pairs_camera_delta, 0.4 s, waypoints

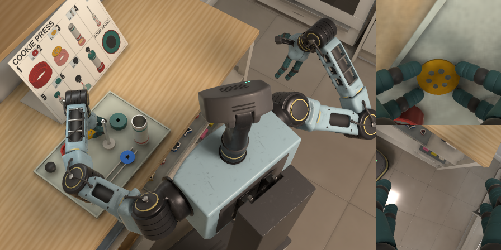R 313 -221 1650, -29 18 94, 10 -97 22, 112, tips 19 -66 131, 19 66 131, -19 66 131, -19 -66 131. L -350 30 1792, -1 49 87, 100 -5 5, 34, tips 19 25 110, 19 -25 110, -19 -25 110, -19 25 110. Base. Camera 1584, 1 -49 -87

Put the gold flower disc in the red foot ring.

R: position x=+0 y=+0 z=+0 rotation rx=+0.1 ry=+0.1 rz=+0.0 | L: position x=+0 y=+2 z=+2 rotation rx=+0.4 ry=-0.2 rz=-0.4 grip=-7 thumb thumb_x=+0 thumb_y=-4 thumb_z=-2 index index_x=+0 index_y=+5 index_z=-3 middle middle_x=+0 middle_y=+5 middle_z=-3 ring ring_x=+0 ring_y=-5 ring_z=-3 | base forward=+0 left=+0 turn_left=+0.0
